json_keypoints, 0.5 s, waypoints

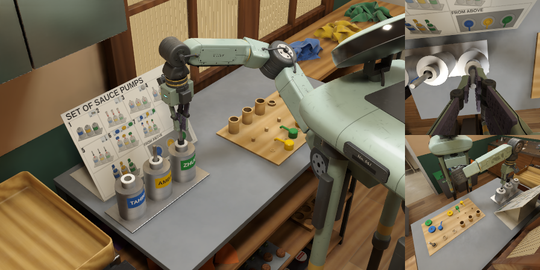R 568 321 210, 0 0 -100, 18 -98 0, 8. Base. Camera -486 831 1042, 70 -39 -60, -50 -86 -3
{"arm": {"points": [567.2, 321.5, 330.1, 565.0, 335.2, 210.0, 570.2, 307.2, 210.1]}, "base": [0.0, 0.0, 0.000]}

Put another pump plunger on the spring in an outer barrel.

{"arm": {"points": [567.5, 321.1, 315.7, 565.7, 330.8, 195.7, 569.4, 311.1, 195.8]}, "base": [-0.2, -0.1, 0.000]}
